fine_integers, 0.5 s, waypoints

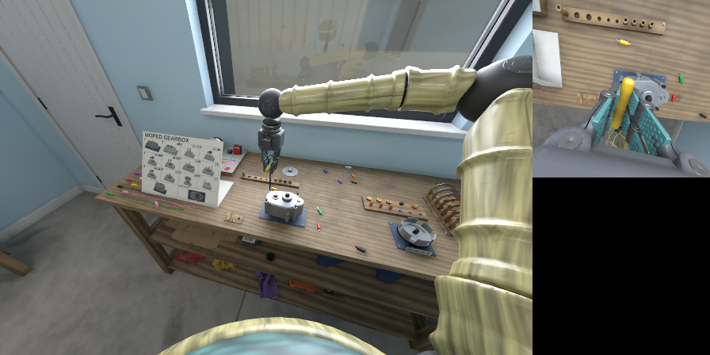R 698 -99 226, 0 1 -100, -52 -85 -1, 15. Base. Camera 136 -12 618, 78 -10 -62, -13 -99 0
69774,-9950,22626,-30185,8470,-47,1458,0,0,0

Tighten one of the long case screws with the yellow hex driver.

69772,-9940,22004,-31137,3657,-40,0,58,2,7
